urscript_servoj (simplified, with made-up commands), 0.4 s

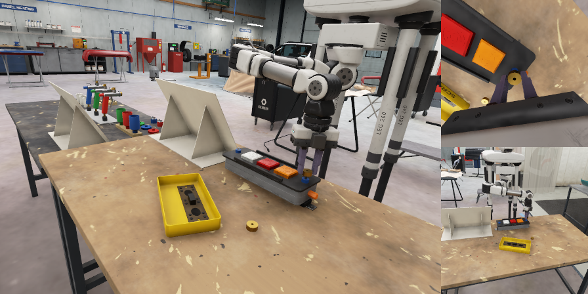R joints 42 97 -94 127 -88 82 -143, 599 140 107, 1 0 -100, -74 67 0, 27. Torso joints 677. Base. Camera 1222 463 407, -63 -69 -36, -75 65 6
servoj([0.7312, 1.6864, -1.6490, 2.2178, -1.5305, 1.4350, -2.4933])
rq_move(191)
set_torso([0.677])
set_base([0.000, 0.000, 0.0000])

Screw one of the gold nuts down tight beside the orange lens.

servoj([0.7295, 1.6784, -1.6648, 2.2174, -1.5464, 1.4271, -2.4915])
rq_move(207)
